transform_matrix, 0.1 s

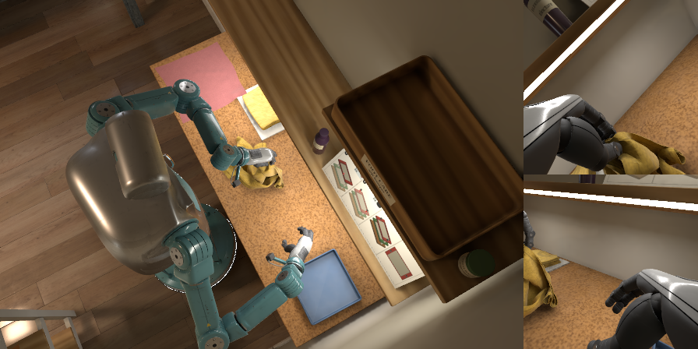R 340 -350 182, 8 56 -82, 100 -1 9, 52, tips 15 13 124, 21 80 126, 4 80 125. L 422 -88 208, 21 -6 -98, -94 27 -22, 0, tips 15 -45 122, 20 -57 125, 4 -54 124. Base. Camera 108 -497 1698, 17 25 -95, 81 -59 -1
right matrix: -0.041 0.996 0.075 0.340 0.828 -0.008 0.561 -0.350 0.560 0.085 -0.824 0.182; gripper: 0.052; thumb: 0.015 0.013 0.124; index: 0.021 0.080 0.126; middle: 0.004 0.080 0.125
left matrix: -0.279 -0.937 0.210 0.422 -0.960 0.273 -0.061 -0.088 0.000 -0.219 -0.976 0.208; gripper: 0.000; thumb: 0.015 -0.045 0.122; index: 0.020 -0.057 0.125; middle: 0.004 -0.054 0.124
base: 0.000 0.000 0.000

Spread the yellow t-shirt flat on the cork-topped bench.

right matrix: -0.053 0.997 0.062 0.340 0.793 0.004 0.610 -0.340 0.607 0.082 -0.790 0.181
left matrix: -0.288 -0.920 0.267 0.421 -0.958 0.277 -0.079 -0.076 -0.002 -0.279 -0.960 0.233; thumb: 0.019 -0.064 0.112; index: 0.020 -0.039 0.117; middle: 0.005 -0.047 0.121
